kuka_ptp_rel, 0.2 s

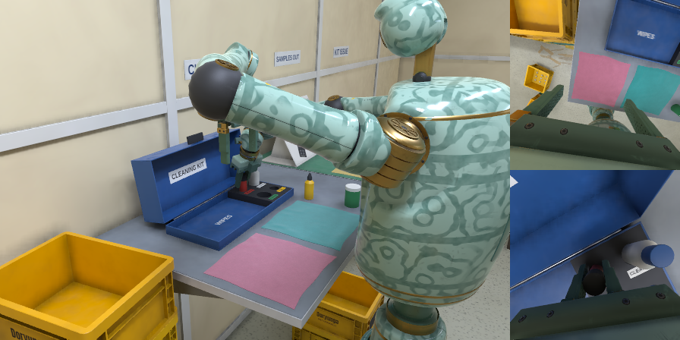R joints 89 18 -108 49 -116 69 -147, 668 -219 57, 31 -9 -95, -25 -97 1, 27. L joints 122 41 -99 110 -104 112 -148, 413 166 311, 0 0 -100, 0 -100 0, 110. Torso joints 385. Base. Camera -111 943 587, 50 -80 -32, -85 -53 0

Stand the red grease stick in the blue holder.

R: PTP_REL {A1 -0.57, A2 -0.41, A3 0.06, A4 -0.88, A5 0.10, A6 -0.46, A7 -0.16}
R: GRIP(0.1)
